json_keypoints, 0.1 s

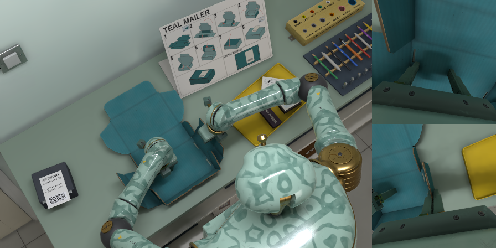R 432 -133 106, 18 -1 -98, -1 -100 1, 2. L 450 69 15, 4 0 -100, -2 -100 0, 72. Base. Camera -100 333 1570, 38 -26 -89, -57 -82 -1
{"right": {"points": [410.7, -131.7, 224.2, 431.9, -121.5, 106.1, 431.7, -143.6, 106.2]}, "left": {"points": [445.1, 69.2, 134.9, 449.2, 23.2, 15.0, 450.7, 115.0, 15.0]}, "base": [0.0, 0.0, 0.000]}

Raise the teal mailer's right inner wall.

{"right": {"points": [413.4, -100.3, 230.8, 434.4, -93.8, 112.2, 433.9, -117.2, 113.2]}, "left": {"points": [443.8, 70.5, 122.5, 447.5, 24.4, 2.6, 449.3, 116.3, 2.6]}, "base": [0.0, 0.1, 0.000]}
